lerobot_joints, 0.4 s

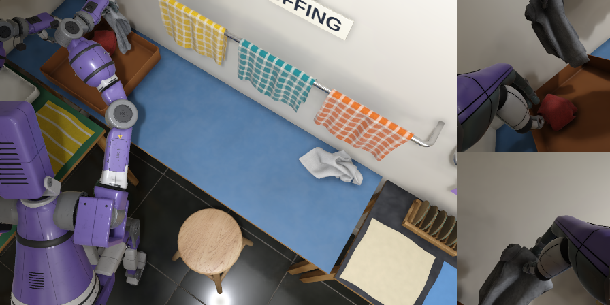R joints 142 6 -65 52 20 -79 55, 795 -90 1106, 56 -21 -81, 76 -28 59, 2, tips 18 35 125, 22 53 126, 9 51 126, -13 47 122. L joints 138 29 -72 56 94 -63 -11, 743 121 988, 19 -15 -97, -76 60 -24, 22, tips 15 -28 124, 21 -65 125, 4 -65 125, -13 -65 122. Torso joints 216. Base. Camera -84 -583 2126, 35 3 -93, 10 -99 1
{"right_j1.pos": 141.9, "right_j2.pos": 6.3, "right_j3.pos": -65.2, "right_j4.pos": 51.9, "right_j5.pos": 20.1, "right_j6.pos": -79.1, "right_j7.pos": 55.5, "right_grip.pos": 2, "right_thumb_x.pos": 18.1, "right_thumb_y.pos": 35.3, "right_thumb_z.pos": 124.6, "right_index_x.pos": 22.3, "right_index_y.pos": 52.5, "right_index_z.pos": 126.4, "right_middle_x.pos": 8.6, "right_middle_y.pos": 51.4, "right_middle_z.pos": 126.4, "right_ring_x.pos": -12.6, "right_ring_y.pos": 46.9, "right_ring_z.pos": 121.8, "left_j1.pos": 138.2, "left_j2.pos": 29.0, "left_j3.pos": -71.5, "left_j4.pos": 56.1, "left_j5.pos": 93.5, "left_j6.pos": -63.5, "left_j7.pos": -11.5, "left_grip.pos": 23, "left_thumb_x.pos": 14.5, "left_thumb_y.pos": -28.2, "left_thumb_z.pos": 124.1, "left_index_x.pos": 20.8, "left_index_y.pos": -64.8, "left_index_z.pos": 125.2, "left_middle_x.pos": 4.2, "left_middle_y.pos": -65.2, "left_middle_z.pos": 125.2, "left_ring_x.pos": -12.8, "left_ring_y.pos": -65.5, "left_ring_z.pos": 121.6, "t1.pos": 216.1, "forward.pos": 0.0, "left.pos": 0.0, "turn_left.pos": 0.0}

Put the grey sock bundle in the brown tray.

{"right_j1.pos": 140.7, "right_j2.pos": 2.5, "right_j3.pos": -65.9, "right_j4.pos": 40.3, "right_j5.pos": 17.1, "right_j6.pos": -70.0, "right_j7.pos": 56.1, "right_grip.pos": 0, "right_thumb_x.pos": 20.3, "right_thumb_y.pos": 73.7, "right_thumb_z.pos": 104.5, "right_index_x.pos": 18.1, "right_index_y.pos": 26.1, "right_index_z.pos": 112.9, "right_middle_x.pos": 4.9, "right_middle_y.pos": 38.6, "right_middle_z.pos": 118.9, "right_ring_x.pos": -12.5, "right_ring_y.pos": 46.8, "right_ring_z.pos": 121.4, "left_j1.pos": 138.2, "left_j2.pos": 29.0, "left_j3.pos": -71.5, "left_j4.pos": 56.1, "left_j5.pos": 93.5, "left_j6.pos": -63.5, "left_j7.pos": -11.5, "left_grip.pos": 23, "left_thumb_x.pos": 14.6, "left_thumb_y.pos": -27.9, "left_thumb_z.pos": 124.1, "left_index_x.pos": 20.8, "left_index_y.pos": -65.0, "left_index_z.pos": 125.3, "left_middle_x.pos": 4.2, "left_middle_y.pos": -65.1, "left_middle_z.pos": 125.3, "left_ring_x.pos": -12.7, "left_ring_y.pos": -65.5, "left_ring_z.pos": 121.6, "t1.pos": 216.1, "forward.pos": 0.0, "left.pos": 0.0, "turn_left.pos": 0.0}
